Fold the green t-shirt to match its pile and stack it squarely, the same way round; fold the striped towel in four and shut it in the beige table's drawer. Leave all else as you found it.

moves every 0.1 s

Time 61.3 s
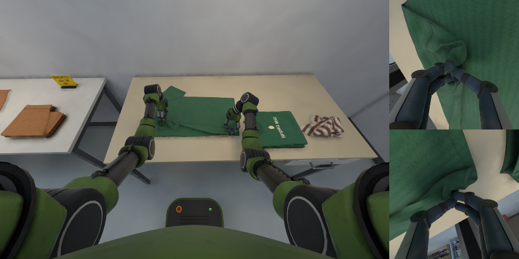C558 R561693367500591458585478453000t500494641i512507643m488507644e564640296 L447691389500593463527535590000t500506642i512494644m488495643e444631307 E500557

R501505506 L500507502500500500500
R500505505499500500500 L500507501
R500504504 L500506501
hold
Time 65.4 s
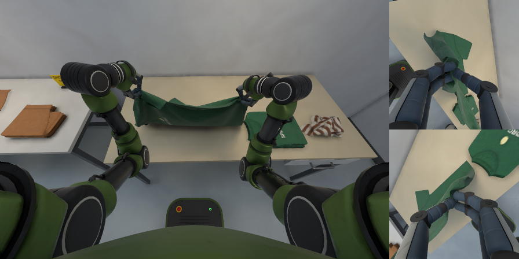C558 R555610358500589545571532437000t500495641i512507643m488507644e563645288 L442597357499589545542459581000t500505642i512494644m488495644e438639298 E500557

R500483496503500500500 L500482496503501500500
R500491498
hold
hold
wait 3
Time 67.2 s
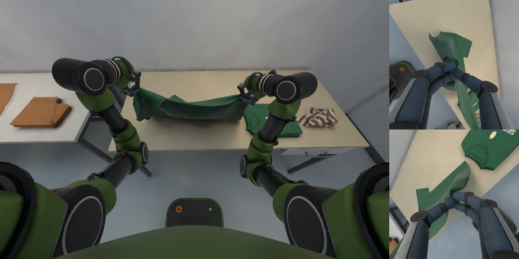C558 R555607357500589546571533438000t500495641i512507644m488507644e563644293 L442593356500588547543458580000t500506642i512494644m488496644e437636304 E500557

B437499501
B433500501
B430500501
B428500502
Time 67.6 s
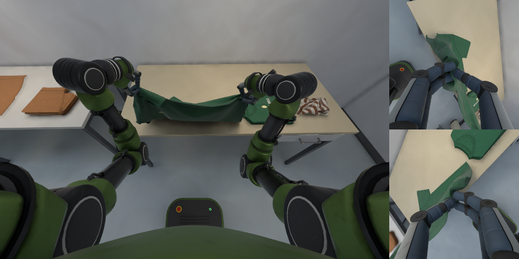C558 R555607358500589546571533438000t500495641i512507644m488507644e563644294 L442593356500588547543458580000t500505642i512494644m488496644e437636305 E500557

B427499502
B428500501
B430500501
B433500501
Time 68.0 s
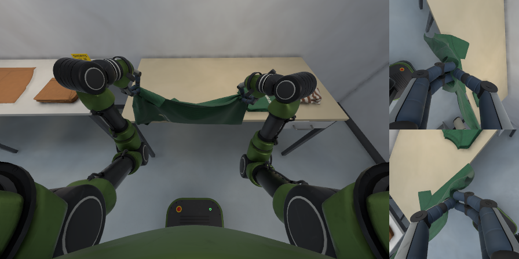C558 R555607358500589546571533438000t500495641i512507644m488507644e563644295 L442593357500588547543458580000t500505642i512494644m488496644e437636305 E500557

B438499501
B444499501
B451500501
B458500501
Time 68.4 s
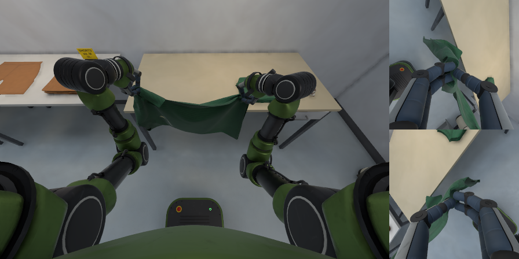C558 R555607359500589546571533438000t500495641i512507644m488507644e563644294 L442593357500588547543458580000t500505642i512494644m488496644e437636304 E500557

B467500501
B476500500
B486500500
hold
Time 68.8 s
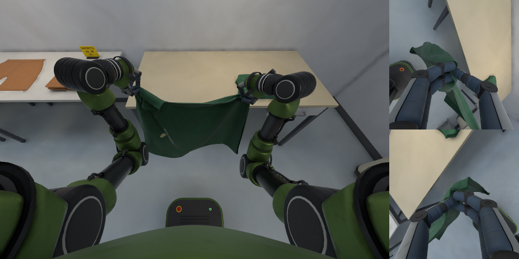C558 R555607359500589547571533438000t500495641i512507644m488507644e563644292 L442593357500588547543458580000t500505642i512494644m488496644e437636303 E500557

hold
hold
hold
hold
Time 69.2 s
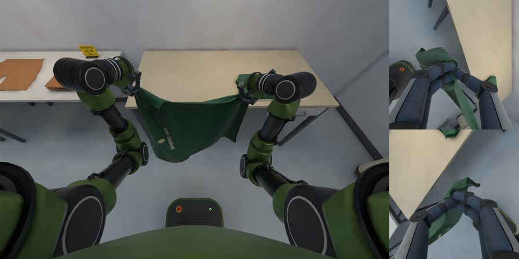C558 R555607358500589546571533438000t500495641i512507644m488507644e563644290 L442594356500588547543458580000t500505642i512494644m488496644e437636300 E500557

R500498496 L500498496
hold
hold
hold
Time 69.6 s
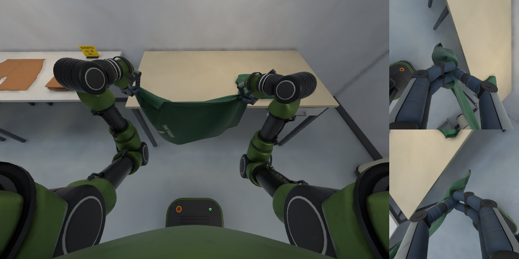C558 R555607358500589546571533438000t500495641i512507644m488507644e563644291 L442594357500588547543458580000t500505642i512494644m488496644e437636301 E500557

hold
hold
hold
hold
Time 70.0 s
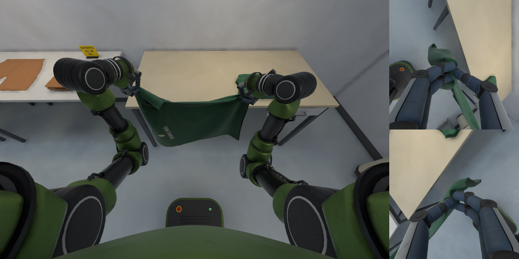C558 R555607358500589546571533438000t500495641i512507644m488507644e563644291 L442594356500588547543458580000t500505642i512494644m488496644e437636301 E500557

hold
hold
hold
hold
